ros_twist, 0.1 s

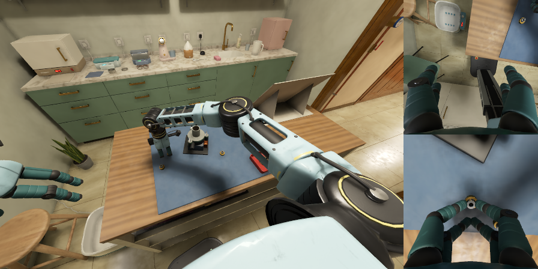R 556 -65 34, 0 0 -100, -100 9 0, 11, tips 19 -13 130, 19 14 130, -19 6 130, -19 -6 131. L 352 214 295, 0 0 -100, 0 -100 0, 112, tips 19 66 131, 19 -66 131, -19 -66 131, -19 66 131. Base. Head -28 47. Camera 125 -37 585, 60 -33 -73, -47 -88 0

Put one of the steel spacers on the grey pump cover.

right_twist: {linear: {x: 0.005, y: -0.009, z: 0.089}, angular: {x: -0.01, y: 0.01, z: -0.08}}
right_gripper: {position: 0.000}
right_thumb: {thumb_x: 0.000, thumb_y: 0.000, thumb_z: 0.000}
right_index: {index_x: 0.000, index_y: 0.000, index_z: 0.000}
right_middle: {middle_x: 0.000, middle_y: 0.000, middle_z: 0.000}
right_ring: {ring_x: 0.000, ring_y: 0.000, ring_z: 0.000}
left_twist: {linear: {x: 0.000, y: 0.000, z: 0.000}, angular: {x: 0.00, y: 0.00, z: 0.00}}
left_gripper: {position: 0.112}
left_thumb: {thumb_x: 0.000, thumb_y: 0.000, thumb_z: 0.000}
left_index: {index_x: 0.000, index_y: 0.000, index_z: 0.000}
left_middle: {middle_x: 0.000, middle_y: 0.000, middle_z: 0.000}
left_ring: {ring_x: 0.000, ring_y: 0.000, ring_z: 0.000}
cmd_vel: {linear: {x: 0.000, y: 0.000}, angular: {z: 0.00}}
head: {pan: 0.00, tilt: 0.00}
